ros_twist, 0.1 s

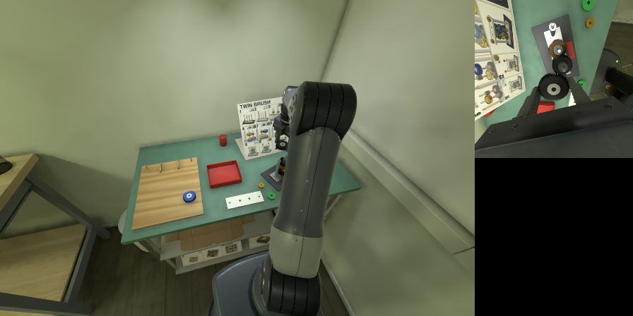R 532 -225 1018, -1 0 -100, -94 -33 1, 57. Base. Head -16 46. Camera 19 130 1543, 67 -19 -72, -28 -96 0

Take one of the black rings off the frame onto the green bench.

twist: {linear: {x: 0.032, y: 0.258, z: -0.003}, angular: {x: 0.00, y: 0.00, z: 0.00}}
gripper: {position: 0.049}
cmd_vel: {linear: {x: 0.000, y: 0.000}, angular: {z: 0.00}}
head: {pan: 0.00, tilt: 0.00}
